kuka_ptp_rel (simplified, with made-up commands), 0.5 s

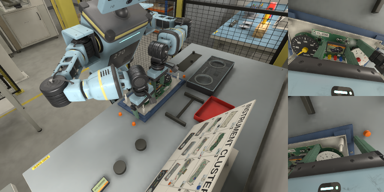R joints 118 55 -85 111 -87 86 -124, 486 -243 20, 0 13 -99, 0 -99 -13, 110. L joints 125 -4 -88 80 93 -92 85, 461 -106 53, -1 -1 -100, 1 -100 1, 57. Torso joints 346. Base. Camera 848 -611 596, -51 51 -69, 75 65 -6

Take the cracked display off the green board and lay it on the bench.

R: PTP_REL {A1 -0.01, A2 -0.03, A3 -0.01, A4 -0.06, A5 0.00, A6 0.00, A7 -0.04}
L: PTP_REL {A1 2.08, A2 -0.27, A3 2.35, A4 -0.97, A5 1.60, A6 -2.57, A7 -0.36}
L: GRIP(47.6)
